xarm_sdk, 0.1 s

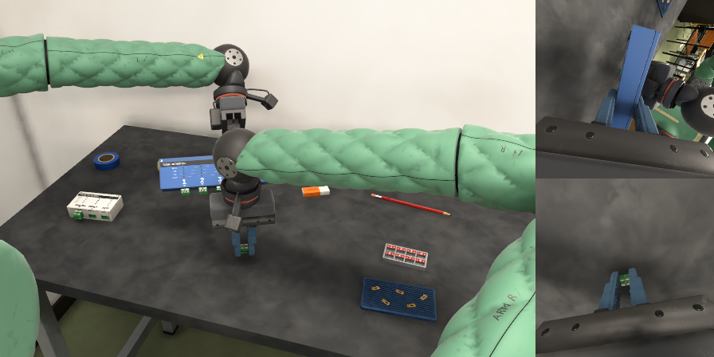R 637 -35 29, 3 1 -100, -41 91 0, 15. L 747 15 143, -65 -29 -71, -64 -29 71, 28. Camera 14 -279 627, 80 25 -55, 29 -96 -1
right.set_servo_cartesian([636.8, -35.4, 29.3, 180.0, 1.8, -155.9])
right.set_gripper_position(115)
left.set_servo_cartesian([747.2, 14.5, 142.7, 134.9, 0.0, -65.5])
left.set_gripper_position(214)

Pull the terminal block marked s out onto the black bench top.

right.set_servo_cartesian([635.8, -35.9, 19.8, 179.8, 0.4, -155.9])
right.set_gripper_position(1)
left.set_servo_cartesian([746.6, 15.2, 143.9, 134.9, 0.0, -65.5])
left.set_gripper_position(0)
